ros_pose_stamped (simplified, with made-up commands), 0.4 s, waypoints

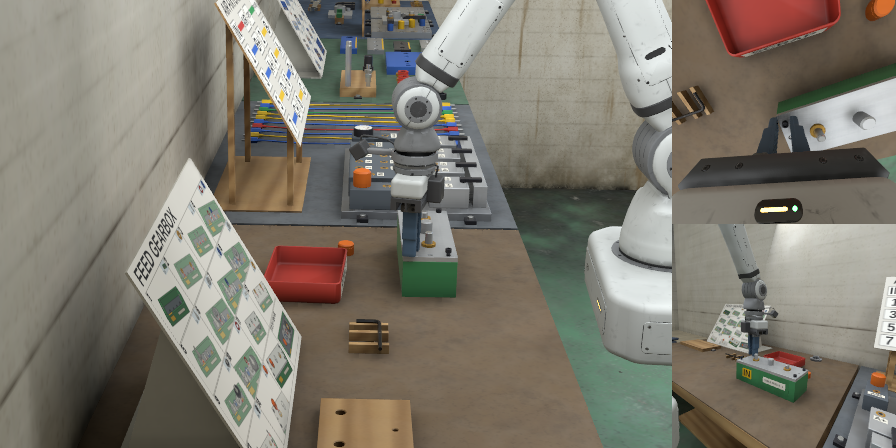R 452 39 82, 0 0 -100, -16 -99 0, 16. Base. Camera 408 1660 672, 9 -94 -33, -99 -10 1
pose: {position: {x: 0.4518, y: 0.0394, z: 0.0818}, orientation: {x: 0.997, y: -0.081, z: 0.002, w: 0.002}}
gripper: {position: 0.0164}
base: {forward: 0.0000, left: 0.0000, turn_left: 0.000}

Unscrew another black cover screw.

pose: {position: {x: 0.4520, y: 0.0391, z: 0.0812}, orientation: {x: 0.845, y: -0.535, z: 0.001, w: 0.000}}
base: {forward: -0.0002, left: 0.0000, turn_left: 0.000}
